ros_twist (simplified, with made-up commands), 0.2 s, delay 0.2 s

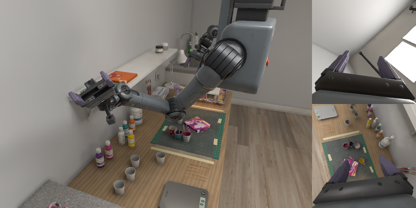R 359 -352 448, 25 52 -82, 96 -3 27, 86. L 298 617 677, -45 68 58, -52 -72 45, 85. Base. Camera -100 968 888, 43 -77 -46, -87 -49 0

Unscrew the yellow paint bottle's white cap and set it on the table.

right_twist: {linear: {x: 0.001, y: 0.002, z: -0.005}, angular: {x: 0.02, y: -0.01, z: 0.00}}
right_gripper: {position: 0.086}
left_twist: {linear: {x: 0.002, y: -0.005, z: -0.003}, angular: {x: 0.00, y: 0.06, z: -0.01}}
left_gripper: {position: 0.085}
cmd_vel: {linear: {x: 0.000, y: 0.000}, angular: {z: 0.00}}
